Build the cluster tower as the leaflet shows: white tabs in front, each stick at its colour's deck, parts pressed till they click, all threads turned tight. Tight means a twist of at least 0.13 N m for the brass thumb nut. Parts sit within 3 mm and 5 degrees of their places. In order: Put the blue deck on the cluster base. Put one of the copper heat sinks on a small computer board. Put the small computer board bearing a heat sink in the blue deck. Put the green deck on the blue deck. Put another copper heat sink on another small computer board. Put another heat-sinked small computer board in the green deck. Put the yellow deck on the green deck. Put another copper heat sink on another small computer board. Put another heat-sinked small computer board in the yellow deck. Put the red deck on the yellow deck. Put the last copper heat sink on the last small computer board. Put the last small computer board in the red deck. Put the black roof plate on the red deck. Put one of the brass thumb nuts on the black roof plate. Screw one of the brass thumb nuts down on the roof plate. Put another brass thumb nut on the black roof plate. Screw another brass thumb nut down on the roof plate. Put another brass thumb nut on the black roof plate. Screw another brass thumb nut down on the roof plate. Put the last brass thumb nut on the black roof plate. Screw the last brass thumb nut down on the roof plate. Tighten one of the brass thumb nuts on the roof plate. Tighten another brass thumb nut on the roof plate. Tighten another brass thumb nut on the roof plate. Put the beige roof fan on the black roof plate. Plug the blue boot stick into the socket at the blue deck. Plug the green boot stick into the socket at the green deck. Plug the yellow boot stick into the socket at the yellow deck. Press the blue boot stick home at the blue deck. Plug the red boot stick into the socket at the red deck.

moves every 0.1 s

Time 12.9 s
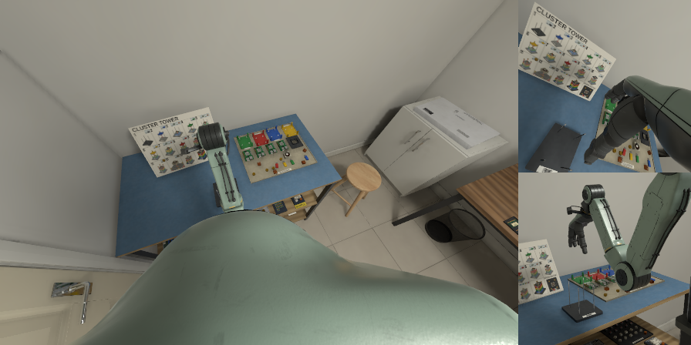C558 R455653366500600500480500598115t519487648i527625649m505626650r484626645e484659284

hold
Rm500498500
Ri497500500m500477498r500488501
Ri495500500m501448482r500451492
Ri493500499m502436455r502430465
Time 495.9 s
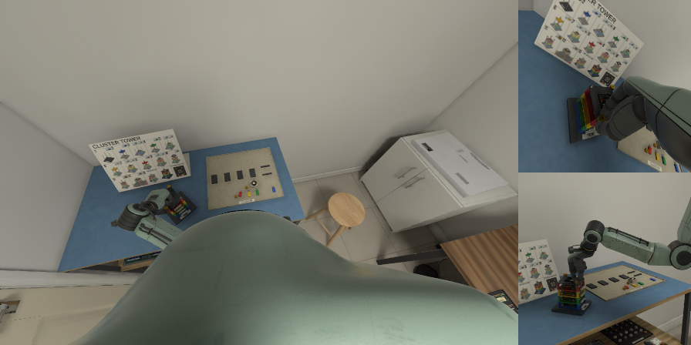C558 R389699322501600500478500598007t519538649i521574650m509554576r487551568e473664257

R499500500500465501500t500497500i500503500
R500500500500467501500
R501500500500467501500m500500502r500499502
R501500500500468501500i499501500m500498505r500499506
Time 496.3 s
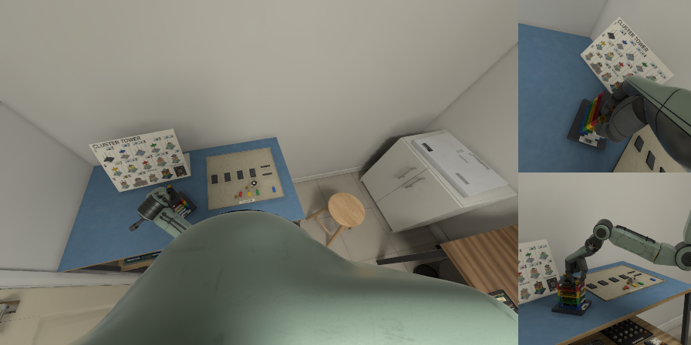C558 R389699322501600500433500575011t519535649i521576650m509554576r487550569e480666256

R500500500499468501500r500499506
R500500500499468501500m500498505r500499505
R500500501500467501500m500499504r500499503
R500500501500467500500
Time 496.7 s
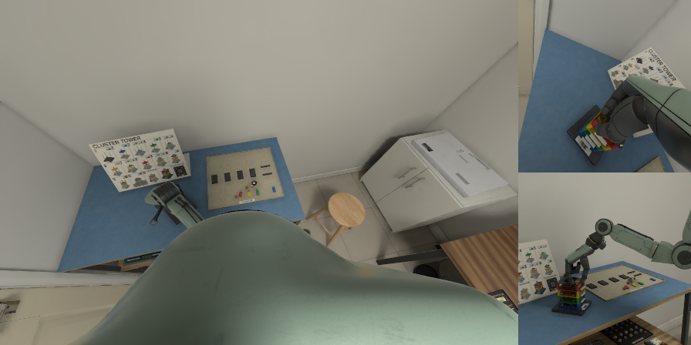C558 R389699322501600501406500534010t519535648i521577650m509551583r487549576e480665260

R500499500499466500500m499500503r500500503
R500499500499464500500
R500500501499462500500m500500503r500500502
R500500501499461500500t500503500i500497500m500502504r500500502
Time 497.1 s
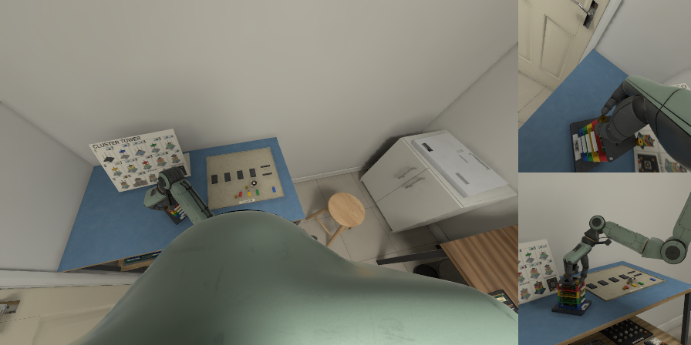C558 R389699322501600501402501481010t519535648i521577650m508551586r487549579e474662271

R500499501499459500500t500504500i501495500
R500499501499460500500t500504500
R500499501499476500500t500504500i501495500m500500501
R500499500499497500500t500499500i500499500
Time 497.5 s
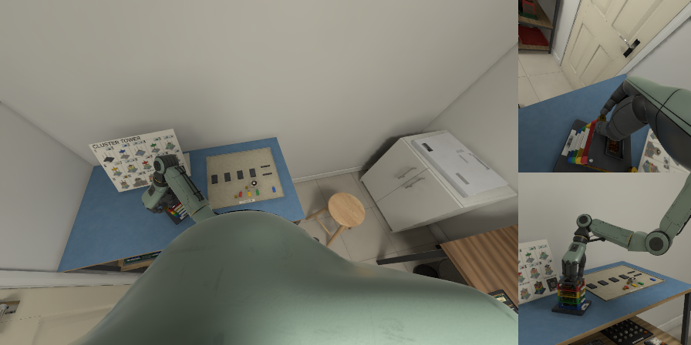C558 R389699322500600501424500435005t520539649i521573651m508553589r487549580e465655282

R501500499499519500500t500504499i500494498m500500499r500500499
R501500499500536500500t501510497i501490496m500500496r500500496
R501500500500541500500t502514496i502487496
R501499500500540500500m500500496r500500496
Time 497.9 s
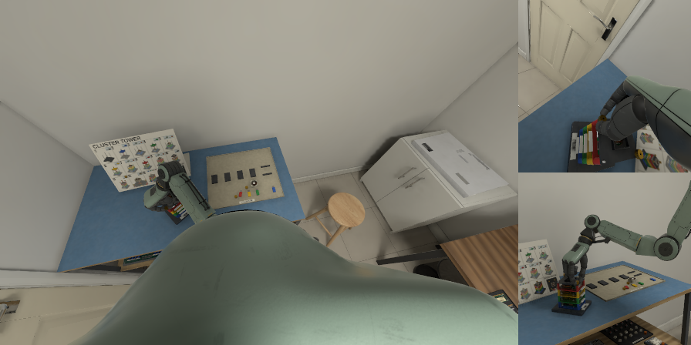C558 R389699322501600499404501473003t518540648i521572650m508553586r487549577e472660273

R500499500501538500500i502487496m500500496r500500497
R500499500501536501500m500500496r500500497
R500499500501535501500m500500496r500500497
R500499500501534500500m500500496r500501497
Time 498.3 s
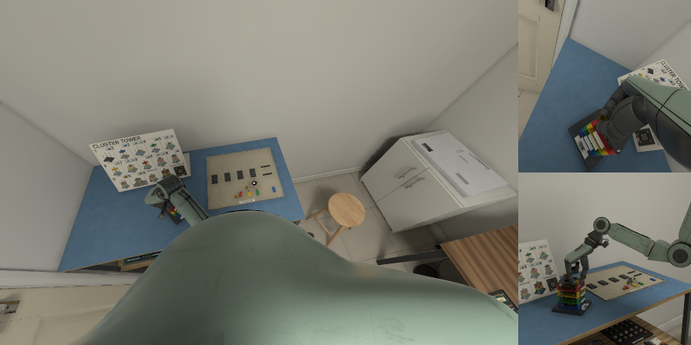C558 R389699322501600499404501528003t518540648i521572650m508553581r487549573e479665262

R500499500501533500500
R500499500501532500500m500500497r500501497
R500500500501532500500
R500500500501532500500t504513496m500501497r500501497
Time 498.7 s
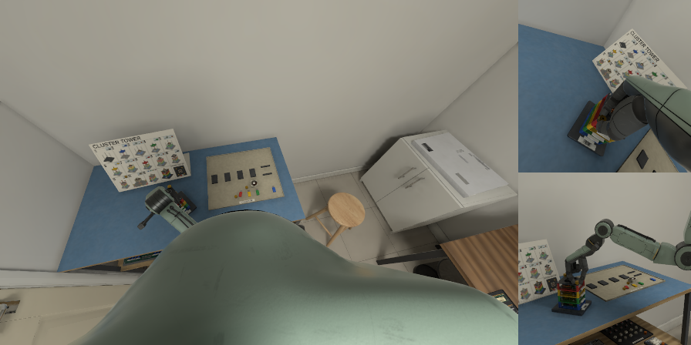C558 R389699322500600499429501570003t518540648i521571650m508553578r487550569e481666257

R501500500501533500500
R500500500500533500500
R500500499500534499500
R500500499500536499500
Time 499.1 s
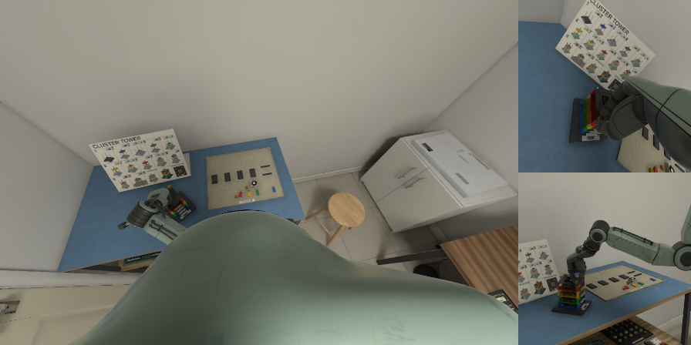C558 R389699322500600500472500596003t519540648i521571650m508554576r487551567e476665256

R499500500500537499500
R499500500500539499500
R500500500499541499500
R500500500499534499500
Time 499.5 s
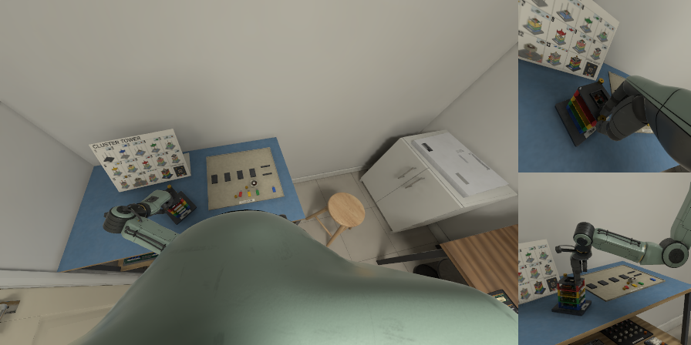C558 R389699323499600500531500595004t519540648i521571650m508554576r487551567e462660260

R499499500500518499500
hold
hold
R500500500499481500500t504510497i502491497r500501500
